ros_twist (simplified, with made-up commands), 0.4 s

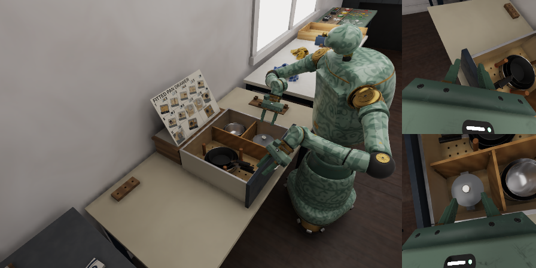R 436 -11 906, 34 42 -84, 78 -62 0, 54. L 552 380 948, 71 21 -67, 26 -96 -2, 40. Base. Camera 774 1116 1768, 3 -78 -63, -100 2 -8

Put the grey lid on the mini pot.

right_twist: {linear: {x: -0.052, y: -0.113, z: 0.106}, angular: {x: 0.00, y: 0.01, z: -0.01}}
right_gripper: {position: 0.060}
left_twist: {linear: {x: 0.000, y: 0.000, z: 0.000}, angular: {x: 0.00, y: 0.00, z: 0.00}}
left_gripper: {position: 0.040}
cmd_vel: {linear: {x: 0.000, y: 0.000}, angular: {z: 0.000}}
